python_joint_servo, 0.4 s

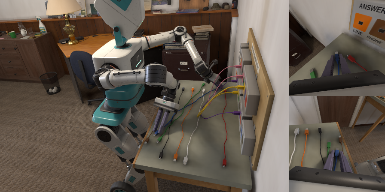R joints 107 18 -128 115 -74 94 17, 298 -242 19, -24 -62 -74, -93 36 0, 22. L joints 101 25 -124 89 -119 79 -58, 604 275 19, 44 51 -74, 75 -66 -1, 22. Torso joints 288. Base. Camera 562 -1076 769, -30 80 -52, 95 29 -11
right.servo_j([1.863, 0.321, -2.237, 2.000, -1.289, 1.640, 0.298])
right.gripper.move(0.022)
left.servo_j([1.757, 0.437, -2.172, 1.556, -2.078, 1.380, -1.021])
left.gripper.move(0.022)
torso.move(0.288)
base.move(0.000, 0.000, 0.000)

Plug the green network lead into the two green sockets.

right.servo_j([1.886, 0.331, -2.223, 2.013, -1.270, 1.655, 0.295])
left.servo_j([1.792, 0.450, -2.159, 1.579, -2.054, 1.406, -1.036])
